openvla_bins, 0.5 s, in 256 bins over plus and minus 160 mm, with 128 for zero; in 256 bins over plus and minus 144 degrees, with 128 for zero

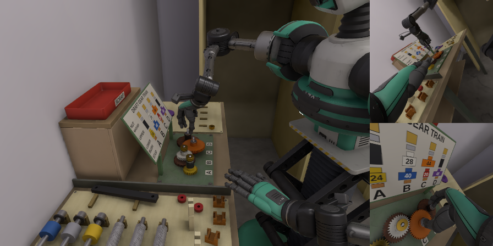R 8 18 881, 2 88 47, -49 -40 77, 39, tips 15 20 124, 23 73 125, 7 74 125, -10 40 66, -22 39 60. L 187 225 618, -21 60 77, 49 75 -45, 28, tips 55 -104 74, 26 -141 101, 5 -153 102, -18 -145 97, -40 -122 85. Base. Camera 547, -3 -88 -47

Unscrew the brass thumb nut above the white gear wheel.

121 158 98 128 139 134 103 128 128 128 128 128 128 128 128 128 128 128 128 128 128 128 128 128 128 128 128 128 75 128 128 128 128 128 128 128 128 128 128 128 128 128 128 128 128 128 128
